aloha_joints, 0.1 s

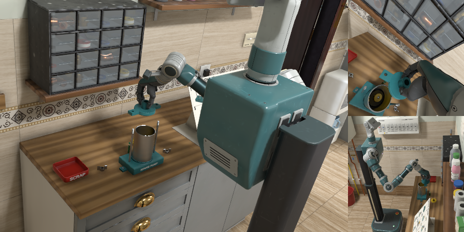R joints 37 30 -31 108 25 -91 35, 584 -136 1097, 1 -1 -100, 100 1 1, 23, tips 15 27 124, 24 64 125, 6 65 125, -10 41 57, -22 42 51. Torso joints 869. Base. Camera -348 691 1721, 60 -65 -47, -66 -73 15
[0.650, 0.520, -0.542, 1.877, 0.434, -1.587, 0.604, 0.24, 0.015, 0.027, 0.124, 0.024, 0.064, 0.125, 0.006, 0.065, 0.125, -0.010, 0.041, 0.057, -0.022, 0.042, 0.051, 0.869, 0.000, 0.000, 0.000]

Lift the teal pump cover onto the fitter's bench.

[0.667, 0.537, -0.518, 1.722, 0.464, -1.458, 0.515, 0.09, 0.017, 0.047, 0.118, 0.023, 0.055, 0.122, 0.005, 0.055, 0.121, -0.010, 0.043, 0.056, -0.021, 0.041, 0.051, 0.869, 0.000, 0.000, 0.000]
